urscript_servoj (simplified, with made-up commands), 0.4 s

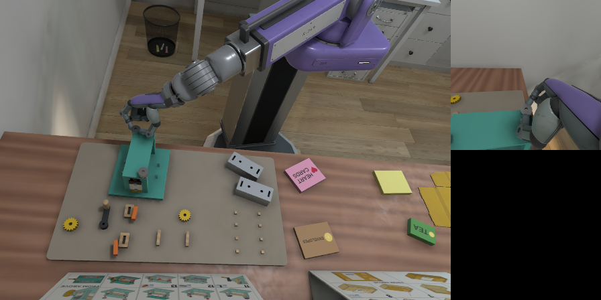R joints 65 77 31 -35 -41 95, 277 -607 113, 39 -32 -87, -65 -76 -1, 1, tips 15 31 104, 18 63 106, 7 32 70, -8 29 65, -17 31 57. Torso joints 697. Base. Camera 785 -605 766, -53 28 -81, 23 96 18
servoj([1.1294, 1.3398, 0.031, -0.6120, -0.7207, 1.6665])
rq_move(251)
set_thumb([0.015, 0.031, 0.104])
set_index([0.018, 0.063, 0.106])
set_middle([0.007, 0.032, 0.070])
set_ring([-0.008, 0.029, 0.065])
set_little([-0.017, 0.031, 0.057])
set_torso([0.697])
set_base([0.000, 0.000, 0.0000])

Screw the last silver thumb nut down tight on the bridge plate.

servoj([1.1264, 1.3379, 0.031, -0.6277, -0.7233, 1.6834])
rq_move(249)
set_thumb([0.015, 0.030, 0.104])
set_index([0.019, 0.065, 0.106])
set_middle([0.007, 0.032, 0.071])
set_ring([-0.008, 0.028, 0.065])
set_base([0.000, 0.000, -0.0004])
